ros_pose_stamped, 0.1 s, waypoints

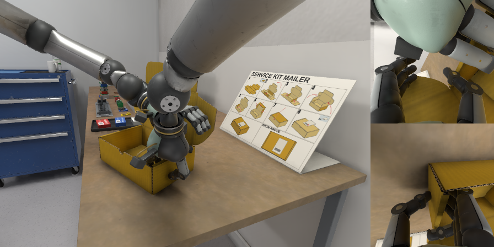R 461 -170 35, 26 26 -93, -13 96 24, 2, tips 0 -9 139, 23 13 146, 0 11 146, -23 10 145. L 527 -192 115, 17 -86 -47, -9 47 -88, 55, tips 0 32 144, 23 -40 147, 0 -41 147, -23 -40 147. Base. Camera 148 -485 310, 73 62 -31, 65 -76 3
right_pose: {position: {x: 0.4611, y: -0.1703, z: 0.0349}, orientation: {x: -0.047, y: 0.981, z: 0.127, w: 0.140}}
right_gripper: {position: 0.0023}
right_thumb: {thumb_x: 0.0000, thumb_y: -0.0088, thumb_z: 0.1393}
right_index: {index_x: 0.0230, index_y: 0.0125, index_z: 0.1455}
right_middle: {middle_x: 0.0000, middle_y: 0.0113, middle_z: 0.1456}
right_ring: {ring_x: -0.0230, ring_y: 0.0101, ring_z: 0.1451}
left_pose: {position: {x: 0.5266, y: -0.1924, z: 0.1154}, orientation: {x: -0.083, y: 0.855, z: -0.510, w: 0.050}}
left_gripper: {position: 0.0552}
left_thumb: {thumb_x: 0.0000, thumb_y: 0.0319, thumb_z: 0.1436}
left_index: {index_x: 0.0230, index_y: -0.0403, index_z: 0.1467}
left_middle: {middle_x: 0.0000, middle_y: -0.0410, middle_z: 0.1469}
left_ring: {ring_x: -0.0230, ring_y: -0.0402, ring_z: 0.1467}
base: {forward: 0.0000, left: 0.0000, turn_left: 0.000}

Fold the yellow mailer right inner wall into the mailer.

right_pose: {position: {x: 0.4595, y: -0.1680, z: 0.0259}, orientation: {x: -0.048, y: 0.982, z: 0.127, w: 0.134}}
right_gripper: {position: 0.0012}
right_thumb: {thumb_x: 0.0000, thumb_y: 0.0085, thumb_z: 0.1311}
right_index: {index_x: 0.0230, index_y: -0.0004, index_z: 0.1399}
right_middle: {middle_x: 0.0000, middle_y: -0.0023, middle_z: 0.1401}
right_ring: {ring_x: -0.0230, ring_y: -0.0024, ring_z: 0.1399}
left_pose: {position: {x: 0.5284, y: -0.1923, z: 0.1007}, orientation: {x: -0.082, y: 0.852, z: -0.515, w: 0.050}}
left_gripper: {position: 0.0859}
left_thumb: {thumb_x: 0.0000, thumb_y: 0.0637, thumb_z: 0.1434}
left_index: {index_x: 0.0230, index_y: -0.0408, index_z: 0.1470}
left_middle: {middle_x: 0.0000, middle_y: -0.0412, middle_z: 0.1470}
left_ring: {ring_x: -0.0230, ring_y: -0.0400, ring_z: 0.1467}
base: {forward: -0.0003, left: -0.0006, turn_left: 0.000}
